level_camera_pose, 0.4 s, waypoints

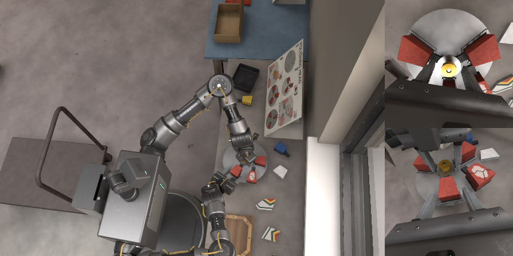R -30 1731 516, 48 64 61, 79 0 -62, 64. L 30 1735 589, 0 100 0, 61 0 -79, 64. Camera 1799, -12 91 40, 99 13 0
R493933379548564561579500438064 L507934397500600500561500421064

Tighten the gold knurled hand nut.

R490927376547564560579500438064 L507932397500600500571500429064
